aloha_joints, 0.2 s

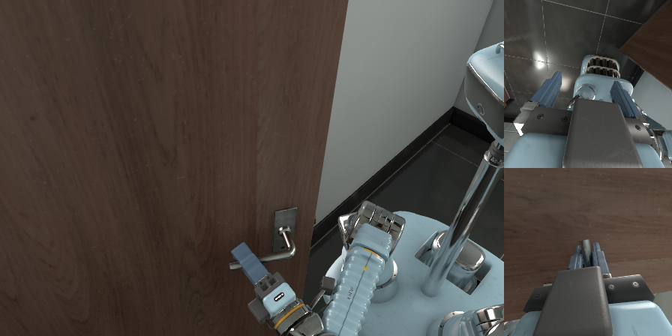R joints -52 45 -41 60 -93 116 -19, 511 -207 1024, -12 -98 18, 26 14 96, 20. L joints -36 13 -15 58 -17 115 14, 424 204 941, 0 0 -100, 0 -100 0, 94. Torso joints 233. Camera 843 151 1749, -49 -49 -72, -71 70 0
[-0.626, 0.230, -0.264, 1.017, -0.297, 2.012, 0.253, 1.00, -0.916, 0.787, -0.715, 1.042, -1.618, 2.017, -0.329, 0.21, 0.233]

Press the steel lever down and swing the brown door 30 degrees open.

[-0.626, 0.229, -0.264, 1.020, -0.297, 2.011, 0.253, 1.00, -0.910, 0.819, -0.737, 1.009, -1.621, 2.012, -0.307, 0.00, 0.233]
